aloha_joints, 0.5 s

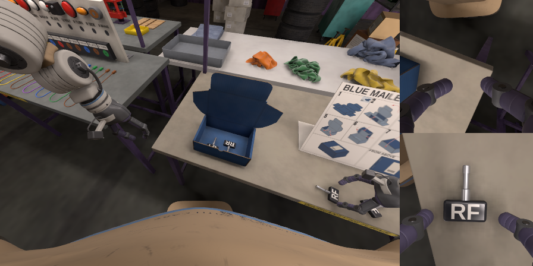R joints 88 109 -105 117 -64 3 131, 187 -506 44, 13 20 -97, 83 -56 -1, 69, tips 0 -43 146, 0 43 146. L joints 113 44 -103 122 -69 17 81, 339 207 177, 0 -24 -97, 1 97 -24, 30, tips 0 23 146, 0 -23 147. Torso joints 494. Base. Head 0 55. Camera 92 -2 552, 57 0 -82, 0 -100 0
[1.979, 0.769, -1.802, 2.130, -1.208, 0.298, 1.405, 0.23, 0.000, 0.023, 0.146, 0.000, -0.023, 0.147, 1.541, 1.909, -1.840, 2.050, -1.124, 0.054, 2.281, 0.55, 0.000, -0.043, 0.146, 0.000, 0.043, 0.146, 0.494, 0.000, 0.000, 0.000, 0.000, 0.959]

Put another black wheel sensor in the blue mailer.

[1.979, 0.770, -1.802, 2.132, -1.209, 0.298, 1.406, 0.24, 0.000, 0.024, 0.146, 0.000, -0.023, 0.147, 1.515, 1.866, -1.953, 2.016, -0.983, 0.016, 2.256, 0.36, 0.000, -0.031, 0.146, 0.000, 0.031, 0.146, 0.494, 0.000, 0.000, 0.000, 0.000, 0.958]
